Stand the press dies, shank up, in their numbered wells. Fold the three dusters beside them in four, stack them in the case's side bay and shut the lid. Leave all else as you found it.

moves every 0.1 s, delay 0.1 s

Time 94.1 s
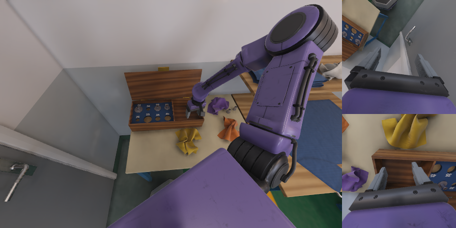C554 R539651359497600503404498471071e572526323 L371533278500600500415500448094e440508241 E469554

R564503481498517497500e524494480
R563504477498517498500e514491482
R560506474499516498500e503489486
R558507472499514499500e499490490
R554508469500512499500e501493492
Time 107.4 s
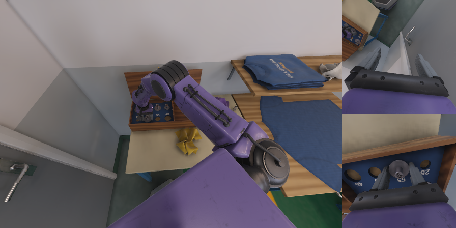C554 R460667362500600501400500492053e500552319 L371533278500600500415500448094e440508241 E469554

hold
R500499500
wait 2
R500499500500500500510
R500499500500500500508
hold
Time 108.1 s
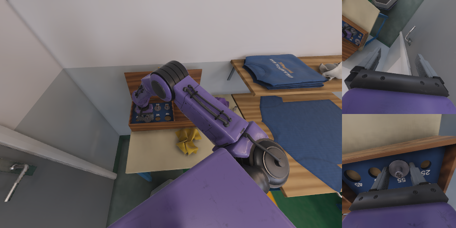C554 R460667362500600501400500492055e500552319 L371533278500600500415500448094e440508241 E469554

hold
R500498500
R500493499
R500485499
R500475499
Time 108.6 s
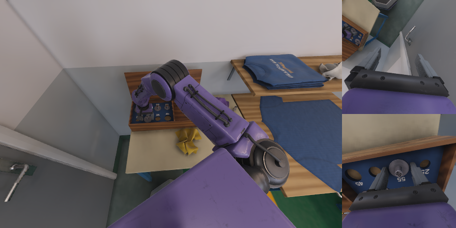C554 R460666362500600501400500492061e500551319 L371533278500600500415500448094e440508241 E469554

R500475500
R500484500
hold
hold
hold
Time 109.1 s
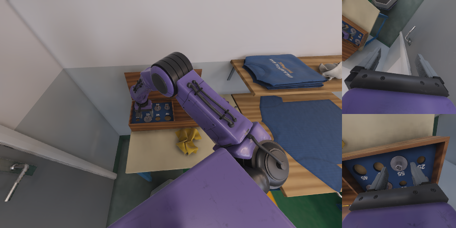C554 R460658362500600501400500492061e501546317 L371533279500600500415500448094e440508241 E469554

R500499500 L500501500
L500502499
Re503501500 L500506499e500506500
Re503503499 L500509500e499511500
Re504505498 L500513500e499515499
